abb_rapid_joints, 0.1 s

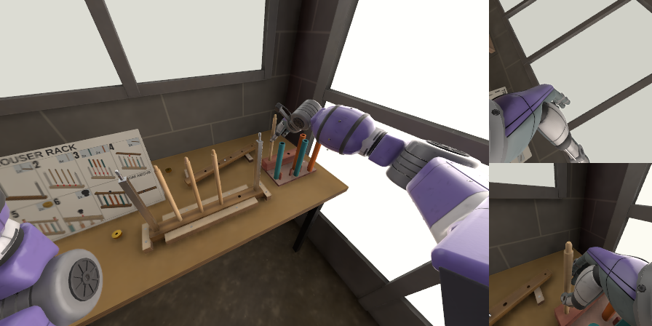R joints 82 62 -53 80 47 -53 82, 653 -427 186, 38 32 -86, 64 -77 0, 23, tips 16 27 124, 24 65 126, 7 65 125, -10 40 66. L joints 81 -2 3 129 4 -89 89, 563 156 589, 75 -65 9, -65 -76 0, 96, tips 15 12 123, 21 -106 124, 4 -106 125, -13 -107 122. Torso joints 425. Base. Head -27 40. Camera 164 -38 556, 68 -34 -65, -45 -89 0
T_ROB_R: MoveAbsJ [81.6,61.6,-53.5,80.2,47.2,-52.9,82.1], vmax, fine, tool0;
T_ROB_R: g_MoveTo 23.1;
T_ROB_R: Set_thumb [15.5,27.0,124.1];
T_ROB_R: Set_index [23.7,65.1,125.5];
T_ROB_R: Set_middle [6.7,65.0,125.3];
T_ROB_R: Set_ring [-10.1,40.5,65.9];
T_ROB_L: MoveAbsJ [80.6,-2.1,3.4,129.2,4.2,-89.2,89.3], vmax, fine, tool0;
T_ROB_L: g_MoveTo 96.0;
T_ROB_L: Set_thumb [15.0,12.0,123.1];
T_ROB_L: Set_index [21.1,-105.6,124.2];
T_ROB_L: Set_middle [4.0,-106.2,125.3];
T_ROB_L: Set_ring [-12.6,-106.9,121.5];
Set_torso [424.9];
Set_base [0.0,0.0,0.0];
Set_head [-26.7,40.2];

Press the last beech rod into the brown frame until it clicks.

T_ROB_R: MoveAbsJ [81.7,61.1,-53.5,79.9,46.7,-52.9,82.4], vmax, fine, tool0;
T_ROB_R: g_MoveTo 20.0;
T_ROB_R: Set_thumb [15.4,29.9,123.6];
T_ROB_R: Set_index [23.7,62.6,125.0];
T_ROB_R: Set_middle [6.2,63.0,124.8];
T_ROB_R: Set_ring [-10.1,40.5,65.0];
Set_base [0.1,-0.1,0.0];
